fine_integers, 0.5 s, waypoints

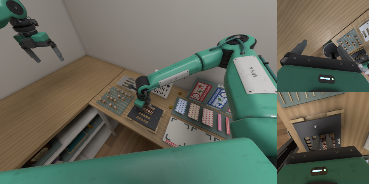R 440 -70 37, 0 -1 -100, 80 -60 0, 21. L 644 413 298, 0 0 -100, 0 -100 0, 110. Camera 133 -8 562, 64 -8 -76, -12 -99 0
43979,-6983,3651,28060,14052,-83,2092,64428,41284,29805,31401,6,-40,11000

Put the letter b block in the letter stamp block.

48703,-2893,6654,24642,19417,-84,2492,64414,41286,29813,31411,6,-23,11000
